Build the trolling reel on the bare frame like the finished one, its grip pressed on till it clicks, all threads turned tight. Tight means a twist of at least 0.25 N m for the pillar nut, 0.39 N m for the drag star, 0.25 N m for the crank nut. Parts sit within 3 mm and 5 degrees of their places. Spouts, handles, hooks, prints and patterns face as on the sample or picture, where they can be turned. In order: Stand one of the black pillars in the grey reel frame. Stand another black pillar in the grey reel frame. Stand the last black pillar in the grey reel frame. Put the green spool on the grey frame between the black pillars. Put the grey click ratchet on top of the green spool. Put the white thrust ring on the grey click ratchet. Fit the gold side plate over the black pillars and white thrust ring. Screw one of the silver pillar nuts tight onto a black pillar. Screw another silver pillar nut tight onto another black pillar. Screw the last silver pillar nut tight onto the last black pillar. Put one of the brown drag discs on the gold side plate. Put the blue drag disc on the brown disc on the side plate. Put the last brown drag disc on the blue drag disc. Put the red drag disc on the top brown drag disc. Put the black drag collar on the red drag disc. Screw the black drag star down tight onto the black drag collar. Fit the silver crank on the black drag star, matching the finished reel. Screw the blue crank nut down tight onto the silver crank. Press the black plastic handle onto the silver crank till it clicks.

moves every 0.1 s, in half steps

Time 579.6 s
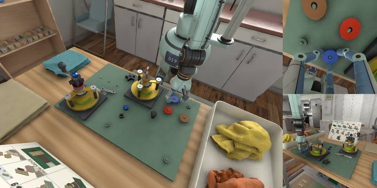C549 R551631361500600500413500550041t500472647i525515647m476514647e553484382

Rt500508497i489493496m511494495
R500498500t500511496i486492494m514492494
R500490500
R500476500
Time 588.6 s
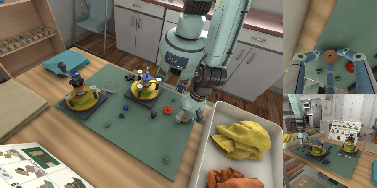C549 R559631334500600500413500550041t500472647i526515647m477514647e560491374

R500498500t500509496i487493494m512492494
R500490500t500510496i486492494m513492494
R500476500i487493495
R495452503
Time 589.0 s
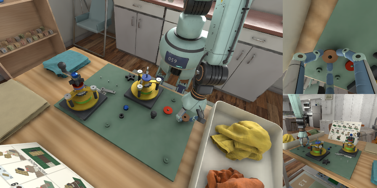C549 R559629334500600500413500550038t500473646i524514646m478513646e560489376

R490430510
R474420523
R459422536
R447432545
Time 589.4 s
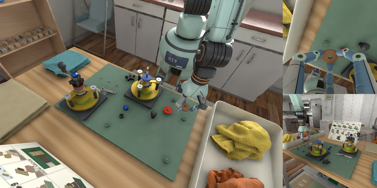C549 R553613338500600500413500550038t500473646i524514646m478513646e558478387

R437442551
R432448554
R432450554
R434450555
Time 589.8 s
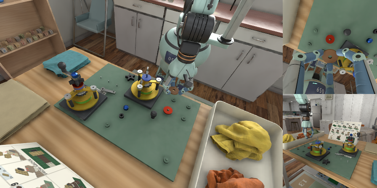C549 R539601350500600500413500550038t500473646i524514646m478513646e554468401

R432450554
R432450554
R434452555
R437456553
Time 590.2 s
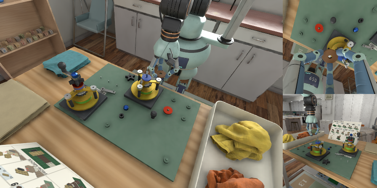C549 R526591360500600500413501550038t500473646i524514646m478513646e552462413

R442460548
R452474538
R468492525
R485508511
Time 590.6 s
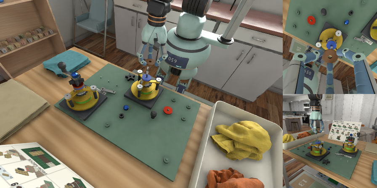C549 R514584371500600500413501550038t500473646i524514646m478513646e552459420

R496516501
R500512500
hold
R500500500
